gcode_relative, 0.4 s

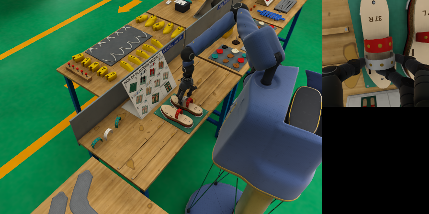R 519 -349 72, -1 5 -100, 35 94 4, 42, tips 0 -32 174, 15 53 178, -15 11 171. Base. Camera 52 930 1484, 30 -59 -74, -89 -46 0

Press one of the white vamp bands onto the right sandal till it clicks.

G91 G1 X0.3 Y-1.0 Z9.9 A0.0 B0.0 C0.0 S26.0
M100 (thumb) 0.0 -1.8 1.0
M100 (index) 0.0 -0.9 -0.6
